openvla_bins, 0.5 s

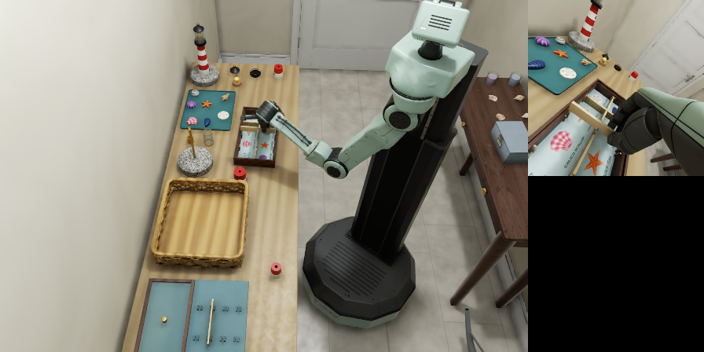R 2 -214 2004, -1 59 81, 9 -80 59, 0, tips 19 46 149, 31 65 149, 8 65 150, -13 52 68. Base. Camera 1522, 0 -62 -79

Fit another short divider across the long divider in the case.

129 134 136 128 120 133 0 128 128 128 128 128 128 128 128 128 128 128 128 128 128 128
